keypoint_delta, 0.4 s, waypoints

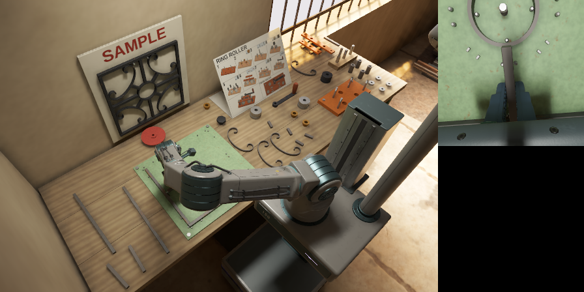R -156 1087 662, 8 99 6, 63 0 -78, 11. Base. Camera 1134, 0 79 61, 100 0 0

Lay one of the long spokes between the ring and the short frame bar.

R500513500508500490494500508 B500500500
